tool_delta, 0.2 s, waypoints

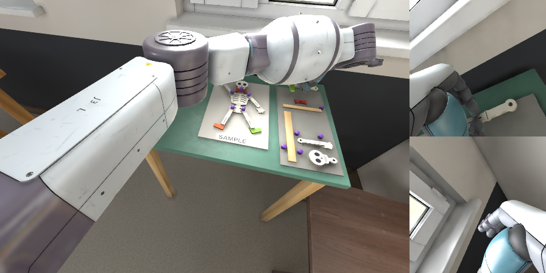R 540 156 374, -27 48 83, 94 32 12, 119, tips 21 -14 152, 30 130 154, 6 130 154. L 374 431 558, -7 100 5, 2 6 -100, 0, tips 25 -43 133, 27 -71 135, 9 -56 78. Base. Camera 474, 0 81 59, 100 0 0

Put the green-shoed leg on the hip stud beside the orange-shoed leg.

R500499500500500500500t500500500i500500500m500500500 L445510497498499480499t501495498i501506497m500500500 B500500500
